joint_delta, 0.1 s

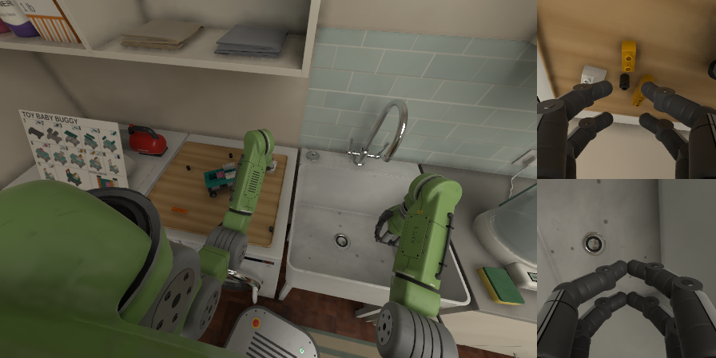R joints 0 -12 77 47 121 148 -67, 511 -180 67, 0 0 -100, -99 -13 0, 0, tips 18 -5 146, 18 8 146, -18 6 146, -18 -6 146. L joints 8 3 40 81 130 118 67, 609 330 80, 43 23 -88, -47 88 0, 27, tips 19 22 147, 18 -22 147, -18 -22 147, -18 22 146. Torso joints 695. Base. Camera 103 55 688, 58 26 -77, 43 -90 1

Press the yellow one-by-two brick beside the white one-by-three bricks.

R500500511493493508493500t500502499i500496498m500497498r500504498 L503496489499516475514499t500500500i500500500m500500500r500499500 T495 B500500500
